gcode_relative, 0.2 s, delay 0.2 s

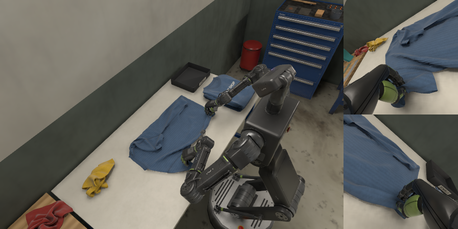R 442 -189 29, -4 0 -100, 100 0 -4, 1, tips 16 43 122, 21 59 125, 4 59 124, -12 56 122, -28 58 109. L 348 225 38, -2 -1 -100, -84 -54 3, 1, tips 16 -42 122, 21 -57 125, 4 -58 124, -12 -55 122, -27 -57 109. Base. Camera -96 884 1294, 44 -53 -73, -80 -60 -6

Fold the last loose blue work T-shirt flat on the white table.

T1 G91 G1 X0.5 Y0.0 Z1.7 A0.0 B0.3 C0.0 S0.0
T1 M100 (thumb) -0.7 1.3 -0.6
T1 M100 (ring) 0.0 -1.1 0.0
T2 G91 G1 X0.5 Y-0.1 Z3.0 A-0.1 B0.1 C-0.4 S0.3
